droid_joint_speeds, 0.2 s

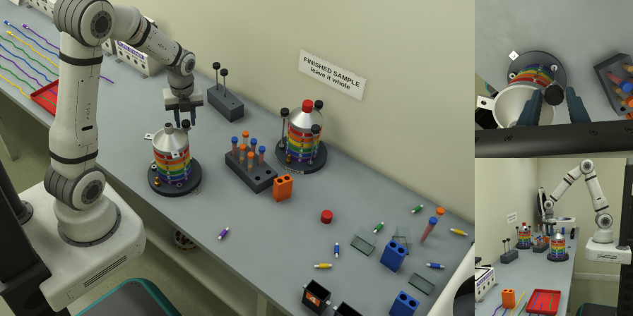R joints -13 15 125 0 40 -47, 457 92 194, 0 0 -100, 87 -50 0, 34. Torso joints 531. Base. Camera -170 -842 1203, 46 51 -72, 75 -67 0

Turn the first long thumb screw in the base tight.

[-0.02, -0.01, 0.02, -0.04, -0.04, -2.02, 0.69, 0.000, 0.000, 0.000, 0.00]
